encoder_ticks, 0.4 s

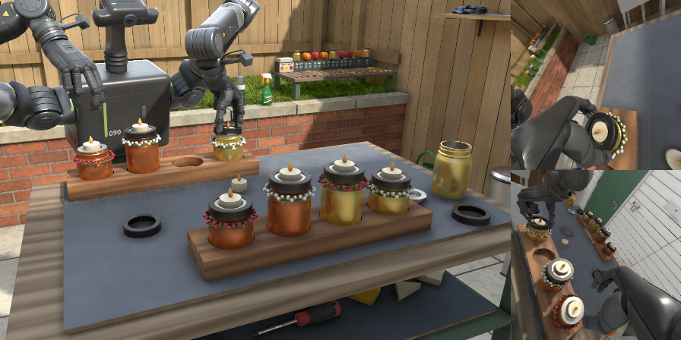R joints 148 61 -82 127 108 -89 52, 364 -182 1077, 2 1 -100, 94 34 2, 49, tips 15 14 125, 24 79 126, 6 78 126, -10 40 66, -22 39 59. L joints 156 16 -129 95 136 -101 169, 445 141 989, 7 -15 -99, 44 -89 16, 67, tips 15 -6 125, 24 -88 125, 6 -88 125, -10 -43 56, -22 -42 51. Torso joints 151. Base. Camera 1361 -455 1290, -75 56 -36, 60 80 0
3734,2737,1110,3488,3276,1039,2640,49,15,14,125,24,79,126,6,78,126,-10,40,66,-22,39,59,3819,2230,577,3127,3595,895,3971,67,15,-6,125,24,-88,125,6,-88,125,-10,-43,56,-22,-42,51,151,0,0,2048

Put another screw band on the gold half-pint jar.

3734,2737,1110,3488,3276,1039,2640,49,15,14,125,24,79,126,6,79,126,-10,40,66,-22,39,60,3800,2186,571,3091,3596,858,3968,53,17,-40,120,23,-70,124,5,-72,123,-10,-43,56,-22,-42,51,151,0,0,2048
